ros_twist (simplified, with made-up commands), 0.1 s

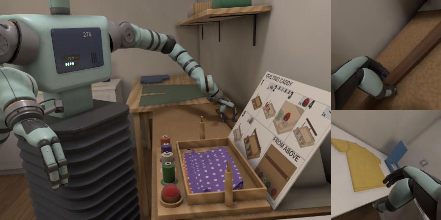R 400 -333 195, 25 -8 -97, 93 -26 26, 45, tips 13 10 105, 18 68 105, 3 68 105. L 363 558 12, 0 -1 -100, -80 -61 1, 21, tips 13 -23 104, 17 -56 105, 3 -56 105. Base. Camera 793 -541 424, -56 78 -29, 82 57 -7

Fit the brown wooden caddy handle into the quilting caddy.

right_twist: {linear: {x: 0.000, y: 0.000, z: 0.000}, angular: {x: 0.00, y: 0.00, z: 0.00}}
right_gripper: {position: 0.045}
right_thumb: {thumb_x: 0.000, thumb_y: 0.000, thumb_z: 0.000}
right_index: {index_x: 0.000, index_y: 0.000, index_z: 0.000}
right_middle: {middle_x: 0.000, middle_y: 0.000, middle_z: 0.000}
left_twist: {linear: {x: 0.000, y: 0.000, z: 0.000}, angular: {x: 0.00, y: 0.00, z: 0.00}}
left_gripper: {position: 0.006}
left_thumb: {thumb_x: 0.000, thumb_y: 0.000, thumb_z: 0.000}
left_index: {index_x: 0.000, index_y: 0.000, index_z: 0.000}
left_middle: {middle_x: 0.000, middle_y: 0.000, middle_z: 0.000}
cmd_vel: {linear: {x: 0.000, y: 0.000}, angular: {z: 0.00}}
